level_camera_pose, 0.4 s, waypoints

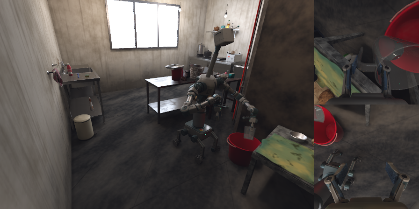R 620 748 1344, 21 97 -14, -54 -1 -84, 96. L 1059 965 1464, -20 87 -44, 39 49 78, 48. Base. Camera 1537, 0 40 91, 100 0 0
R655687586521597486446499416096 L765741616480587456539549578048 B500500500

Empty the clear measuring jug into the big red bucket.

R655687586521597486445499416096 L767739620470571436532571563039
